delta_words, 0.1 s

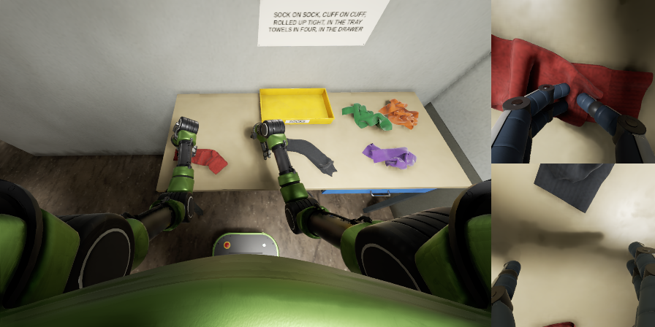R 73 796 506, 0 100 0, 51 0 -86, 126, tips 0 -75 145, 12 74 147, -12 74 147. L -301 831 482, 7 100 0, -100 7 6, 9, tips 0 13 146, 12 -12 147, -12 -13 147. Base. Head 0 63. Camera 1674, 0 89 45, 100 0 0

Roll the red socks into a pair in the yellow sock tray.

Rt500500500i500500500m500500500 L left 4 tipright 1 close 9t500495500i500505500m500505500 B500500500 E500500
